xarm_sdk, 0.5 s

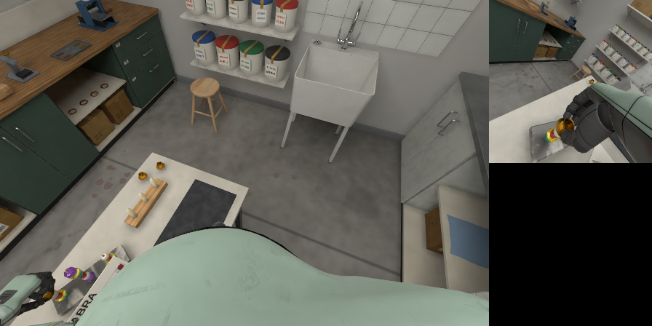R 347 575 143, 0 0 -100, 94 -34 0, 19, tips 18 36 148, 32 75 150, 9 74 150, -13 51 68. Base. Camera 97 -22 953, 53 -18 -83, -32 -95 0
arm.set_servo_cartesian([347.4, 575.4, 143.2, 180.0, 0.1, 70.4])
arm.set_gripper_position(138)
arm.move_thumb(18.5, 36.5, 148.4)
arm.move_index(31.7, 75.1, 149.8)
arm.move_middle(8.5, 73.5, 149.7)
arm.move_ring(-13.5, 51.3, 67.6)
base.move(0.0, 0.0, 0.0)

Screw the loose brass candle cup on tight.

arm.set_servo_cartesian([348.0, 574.3, 143.1, 180.0, 0.2, 69.6])
arm.set_gripper_position(161)
arm.move_thumb(18.5, 35.3, 148.4)
arm.move_index(31.8, 77.0, 149.9)
arm.move_middle(8.5, 75.6, 149.8)
arm.move_ring(-13.5, 51.2, 67.5)
